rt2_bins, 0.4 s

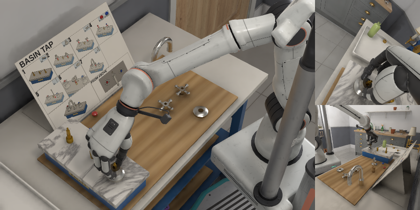R 224 530 130, -1 -1 -100, -17 99 -1, 7, tips 11 45 177, 33 84 178, 9 64 99, -14 59 88, -31 58 79. Camera -523 920 1352, 54 -39 -75, -58 -82 1

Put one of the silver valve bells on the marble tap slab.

0 128 128 128 128 128 128 255 132 129 127 124 128 128 128 128 128 128 128 128 128 128 128
